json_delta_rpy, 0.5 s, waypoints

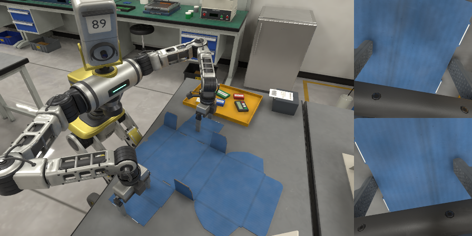R 411 -260 14, 0 3 -100, 0 100 3, 110. L 412 222 14, 0 -3 -100, 0 100 -3, 110. Base. Camera 752 -517 702, -43 64 -64, 83 56 1

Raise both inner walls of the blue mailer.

{"right": {"position": {"x": 1.6, "y": 8.3, "z": 14.0}, "rotation": {"roll": -10.6, "pitch": -0.2, "yaw": 0.2}}, "left": {"position": {"x": -0.5, "y": -10.0, "z": 12.0}, "rotation": {"roll": 10.6, "pitch": -0.2, "yaw": 0.1}}, "base": {"forward": -0.3, "left": 0.2, "turn_left": 0.0}}
